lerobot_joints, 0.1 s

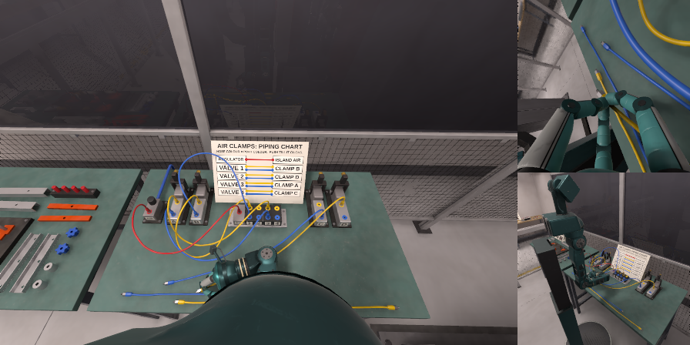R joints -9 -8 85 83 -111 73, 199 226 77, -37 66 -66, 35 -56 -75, 0, tips 0 0 147, 10 6 150, -10 6 151. Torso joints 830. Base. Head 13 51. Camera 105 17 869, 61 14 -78, 22 -97 0
{"j1.pos": -8.7, "j2.pos": -8.4, "j3.pos": 84.6, "j4.pos": 83.5, "j5.pos": -110.8, "j6.pos": 73.3, "grip.pos": 0, "thumb_x.pos": 0.0, "thumb_y.pos": 0.4, "thumb_z.pos": 147.3, "index_x.pos": 10.0, "index_y.pos": 5.8, "index_z.pos": 150.4, "middle_x.pos": -9.7, "middle_y.pos": 5.6, "middle_z.pos": 150.9, "t1.pos": 829.7, "forward.pos": 0.0, "left.pos": 0.0, "turn_left.pos": 0.0, "pan.pos": 12.9, "tilt.pos": 50.9}

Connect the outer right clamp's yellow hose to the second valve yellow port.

{"j1.pos": -8.8, "j2.pos": -12.6, "j3.pos": 101.9, "j4.pos": 81.1, "j5.pos": -109.4, "j6.pos": 79.3, "grip.pos": 23, "thumb_x.pos": 0.0, "thumb_y.pos": 21.0, "thumb_z.pos": 131.1, "index_x.pos": -22.8, "index_y.pos": -13.0, "index_z.pos": 119.9, "middle_x.pos": 25.1, "middle_y.pos": -14.3, "middle_z.pos": 117.9, "t1.pos": 829.7, "forward.pos": 0.0, "left.pos": 0.0, "turn_left.pos": 0.0, "pan.pos": 13.0, "tilt.pos": 50.9}
